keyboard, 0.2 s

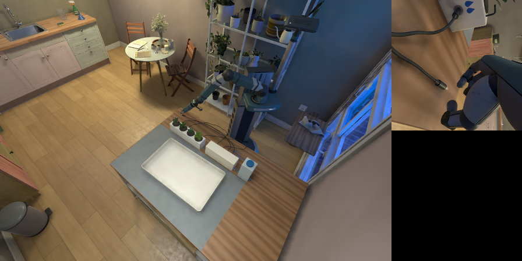R -89 1294 1306, -30 83 46, -83 1 -56, 17, tips 17 24 107, 17 69 108, 6 44 74. Base. Camera 2159, 1 77 63, 100 -2 0

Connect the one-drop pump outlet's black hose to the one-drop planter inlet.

> a4 f6 s3 x1 thumb 0 1 0
